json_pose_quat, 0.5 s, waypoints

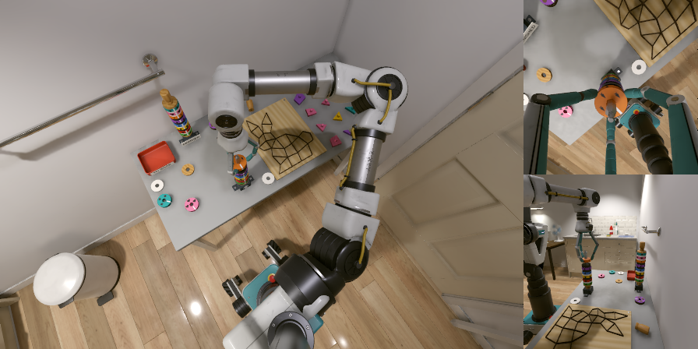R 464 -195 981, 0 0 -100, -99 -15 0, 49, tips 0 -30 199, 27 16 199, -27 16 199. Camera 162 -44 1721, 27 -23 -93, -64 -77 0
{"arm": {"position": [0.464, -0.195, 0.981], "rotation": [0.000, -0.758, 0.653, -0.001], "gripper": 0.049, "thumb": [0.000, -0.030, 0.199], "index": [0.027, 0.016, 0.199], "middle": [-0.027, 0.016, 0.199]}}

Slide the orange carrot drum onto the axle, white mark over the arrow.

{"arm": {"position": [0.465, -0.195, 0.963], "rotation": [0.001, -0.758, 0.653, -0.001], "gripper": 0.033, "thumb": [0.000, -0.026, 0.198], "index": [0.020, 0.012, 0.197], "middle": [-0.020, 0.012, 0.197]}}
